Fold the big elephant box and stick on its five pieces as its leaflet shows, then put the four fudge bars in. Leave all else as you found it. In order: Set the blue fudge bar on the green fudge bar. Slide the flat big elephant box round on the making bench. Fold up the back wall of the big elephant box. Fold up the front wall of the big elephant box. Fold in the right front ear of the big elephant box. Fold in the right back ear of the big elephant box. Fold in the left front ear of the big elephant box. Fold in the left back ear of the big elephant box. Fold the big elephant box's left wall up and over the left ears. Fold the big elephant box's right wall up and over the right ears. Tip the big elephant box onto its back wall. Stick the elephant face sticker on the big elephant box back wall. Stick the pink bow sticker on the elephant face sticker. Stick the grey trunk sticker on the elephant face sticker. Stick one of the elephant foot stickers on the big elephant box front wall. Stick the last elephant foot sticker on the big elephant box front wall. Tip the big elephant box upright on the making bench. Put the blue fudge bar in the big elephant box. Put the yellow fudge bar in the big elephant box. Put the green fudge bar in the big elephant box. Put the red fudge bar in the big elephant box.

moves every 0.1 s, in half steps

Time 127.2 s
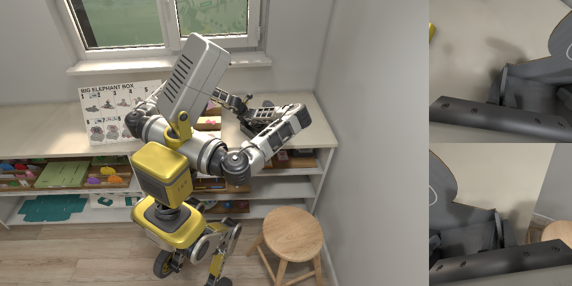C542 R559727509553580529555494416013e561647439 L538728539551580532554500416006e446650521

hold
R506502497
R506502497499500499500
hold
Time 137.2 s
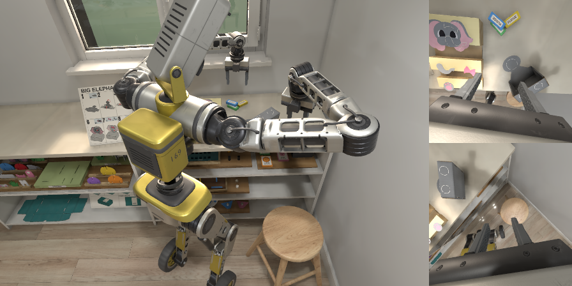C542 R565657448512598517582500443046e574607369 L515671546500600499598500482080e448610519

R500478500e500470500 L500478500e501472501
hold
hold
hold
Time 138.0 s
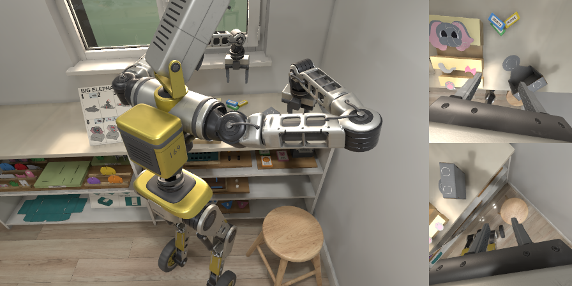C542 R565655448512598517582500443046e574604368 L515669545500600499598500482080e448607519

B500500475
R500500497 B500500459
L503500497501502501500 B500500446
R501500499 L503500497 B500500436
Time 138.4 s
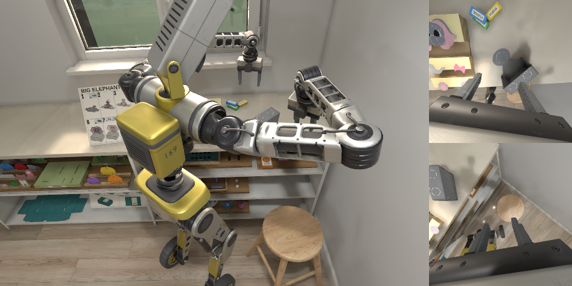C542 R568655433514598515574500433046e568604355 L532669536500600500595500468080e460607519

R501500499 B500500430
B500500429
B500500434
B500500442
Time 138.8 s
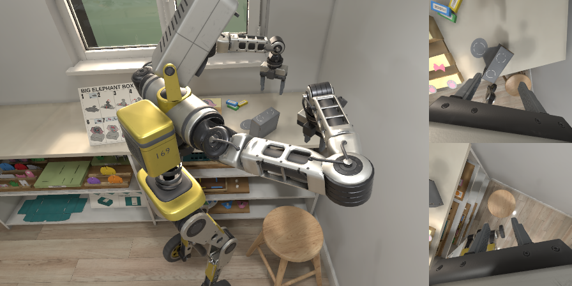C542 R570655411516598513561500421046e554604332 L553669519500600500587500451080e481607515

B500500454
B500500468
B500500485
R500500503 L499500504
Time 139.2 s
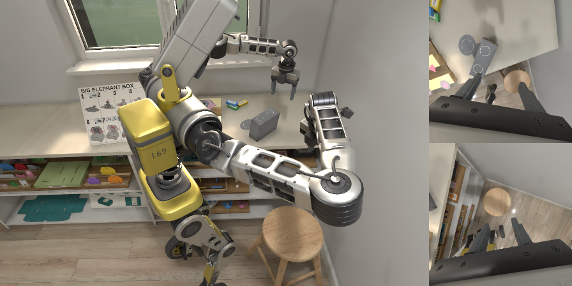C542 R569655399518598511552500415046e545604322 L563669508500600500582500443080e492607511

hold
R500500503
hold
L499498499500498500500
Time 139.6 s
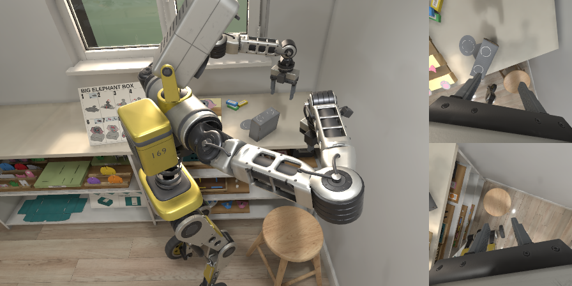C542 R569655400518598511553500415046e546604323 L563669509500600500582500443080e491607512

hold
L500500500
hold
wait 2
L483484509500500500503
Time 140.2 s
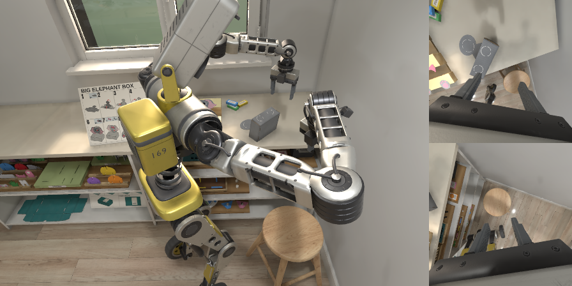C542 R569655400518598511553500415046e546604323 L563669509500600500583500444080e491607512

L465472520500502500500
L441478538500508500500
L420500548500518500500
L410514556500524500500
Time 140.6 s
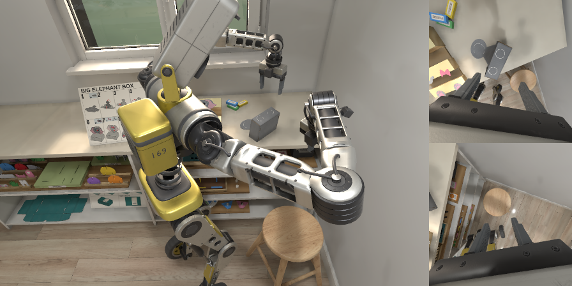C542 R569655400518598511553500415046e546604323 L551666516500600501579500438083e480602522

L409520555499526501500
L409526555499528501500
L409528555500532500504
L412530554500534500500
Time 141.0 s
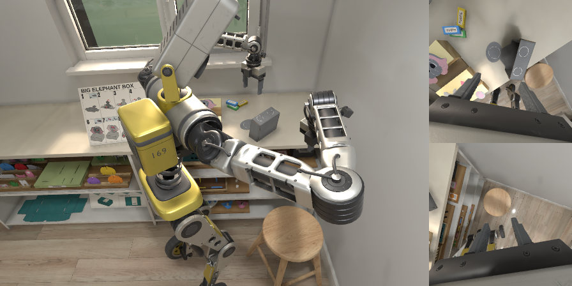C542 R569655400518598511553500415046e546604323 L529671529501600500561500421087e461604534

L412530554500534500508
L412534554500534503500e416514523
L413534553499534501505e417512516
L413534553500536500500
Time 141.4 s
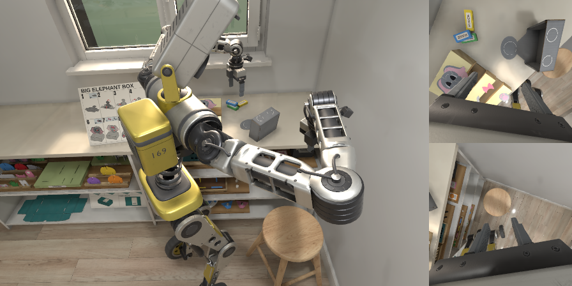C542 R569655400518598511553500415046e546604323 L511679540500600500539500408096e442607539

L411536552500536500506
L413538553501534501500
L413540553501532501500
L413540553500532500500
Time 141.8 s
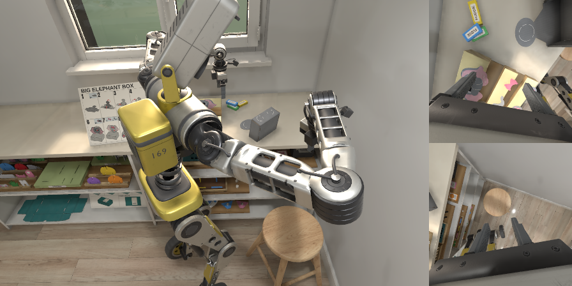C542 R569655400518598511553500415046e546604323 L492687552500600500515500401102e425613540

L414540551500530500500
L416542553500528500500
L417546551499526501500
L418552550500518500500
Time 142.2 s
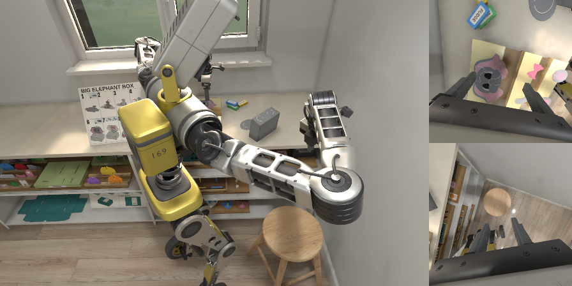C542 R569655400518598511553500415046e546604323 L474696563500600499496499400102e411618538

L425556545501512501500
L445556533
L465552520500502500500
L483534509
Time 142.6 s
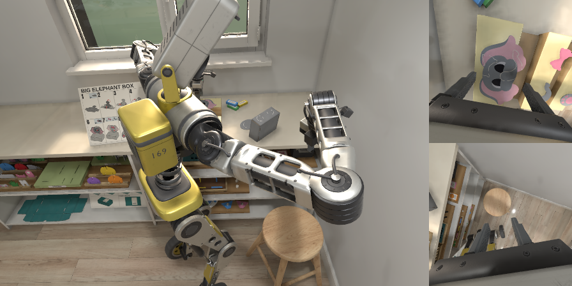C542 R569655400518598511553500415046e546604323 L463708569500600500492500400102e407620536

hold
hold
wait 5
L500498500
hold
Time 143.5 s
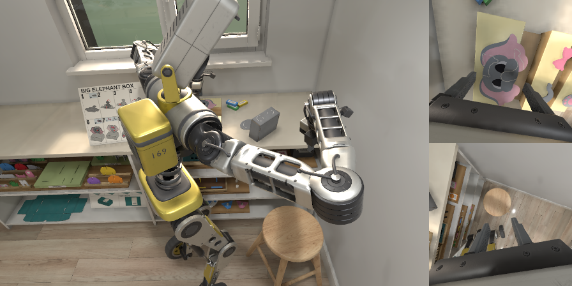C542 R569655400518598511553500415046e546604323 L463708569500600500492500400102e407620536

hold
hold
L500518500
L499534501500502500500
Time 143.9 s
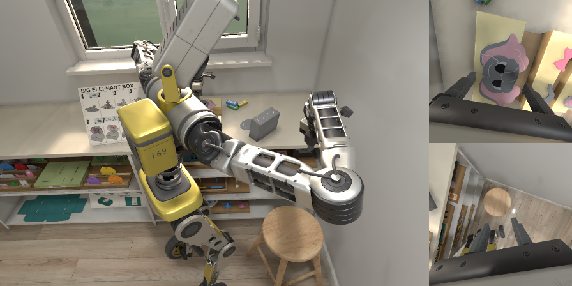C542 R569655400518598511553500415046e546604323 L463710569500600500492500400102e408621536

L499538501
L501530501
L500518500
hold
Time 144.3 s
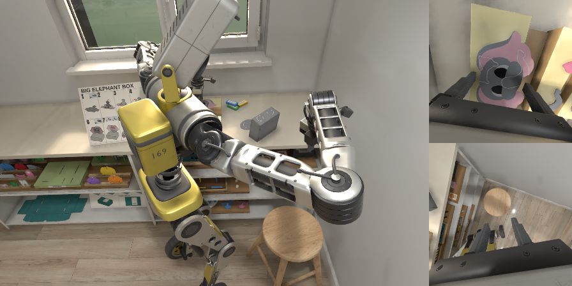C542 R569655400518598511553500415046e546604323 L463715569500600500491500400102e411622537

hold
hold
L500500500500500500481
hold
hold
